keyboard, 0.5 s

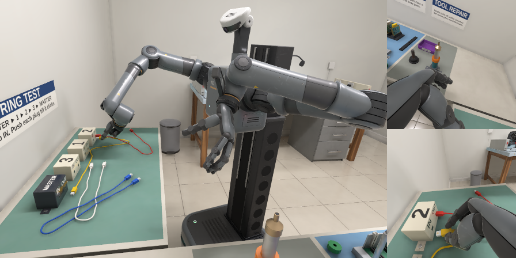R -409 454 1012, -66 75 -6, 8 14 99, 0, tips 15 35 124, 24 57 126, 6 45 64, -14 42 56. L 23 256 524, -76 62 -18, -51 -40 76, 96, tips 17 13 122, 29 -106 123, 6 -107 125, -18 -107 121. Base. Camera 506, 2 36 93, 100 -5 0

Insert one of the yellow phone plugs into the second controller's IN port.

R> a14 f18 w13 e5 l2 x1
